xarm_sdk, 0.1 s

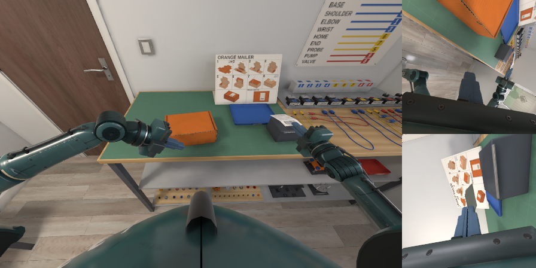R 520 -383 993, 99 12 -8, -8 0 -100, 0. L 408 72 998, 26 -70 -67, 27 -61 74, 0. Base. Head 0 45. Camera 110 0 1354, 71 0 -71, 0 -100 0
right.set_servo_cartesian([520.1, -382.5, 993.0, -94.8, 0.4, -83.4])
right.set_gripper_position(2)
left.set_servo_cartesian([408.4, 72.2, 998.2, 131.9, 1.8, 22.2])
left.set_gripper_position(0)
base.move(0.0, 0.0, 0.0)
head.move(0.1, 45.0)

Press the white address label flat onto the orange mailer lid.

right.set_servo_cartesian([538.1, -324.7, 997.2, -95.7, 0.5, -82.4])
right.set_gripper_position(4)
left.set_servo_cartesian([444.2, 88.7, 1006.7, 135.0, -2.6, 20.2])
left.set_gripper_position(2)
base.move(0.2, -0.1, 0.0)
